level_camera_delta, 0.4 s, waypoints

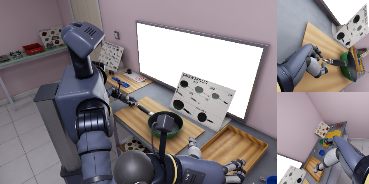R 157 379 316, 50 38 78, 80 12 -58, 96, tips 15 -12 123, 21 106 124, 4 106 125, -13 107 122, -28 104 102. L -89 889 1256, 56 17 -81, -68 -48 -56, 9, tips 17 -30 106, 18 -64 108, 7 -44 74, -10 -41 64, -21 -39 59. Camera 949, -4 53 85, 100 7 0

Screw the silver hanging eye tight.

R500500499500500500500 L501494502418462556501t500500500i501500500m500500500r500501502l500500500
